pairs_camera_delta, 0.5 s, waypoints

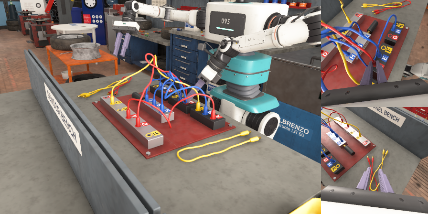R -208 -269 1314, -23 96 -14, -92 -17 35, 30. L 114 -37 1062, -51 68 52, 37 -37 85, 13. Base. Camera 1342, 1 -91 -41

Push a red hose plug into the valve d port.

R: position x=-1 y=+1 z=+0 rotation rx=+0.1 ry=+0.1 rz=-0.1 | L: position x=+1 y=+2 z=+1 rotation rx=-0.2 ry=+0.3 rz=-1.1 grip=-13 | base forward=+0 left=+0 turn_left=+0.0
